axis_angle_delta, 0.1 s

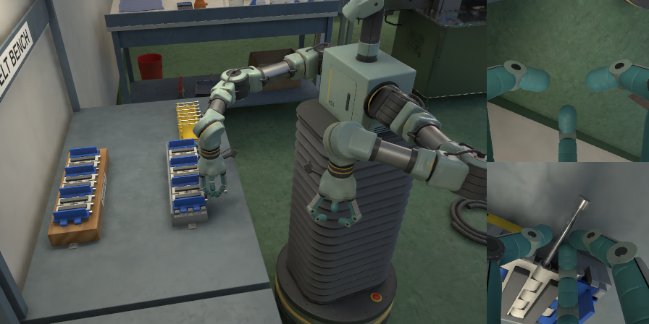R 569 45 53, -1 1 -100, 18 98 1, 10, tips 0 -25 147, 9 5 148, -4 2 145. L 360 419 192, 0 0 -100, -58 -81 -1, 36, tips 0 26 132, 23 -13 132, -22 -13 132. Base. Camera 847 1094 942, -28 -77 -58, -94 35 -1

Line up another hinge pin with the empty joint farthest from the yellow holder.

right position: -0.4 0.0 0.8; rotation: -0.21 -0.98 0.00 2.7; gripper: 1.4; thumb: 0.0 0.0 0.0; index: -0.3 -0.1 -0.2; middle: -0.9 0.3 0.2
left position: 0.0 0.0 0.0; rotation: 0.95 0.30 -0.10 0.1; gripper: 3.6; thumb: 0.0 0.1 0.0; index: 0.0 0.0 0.0; middle: 0.0 0.0 0.0
base: 0.0 0.0 0.0
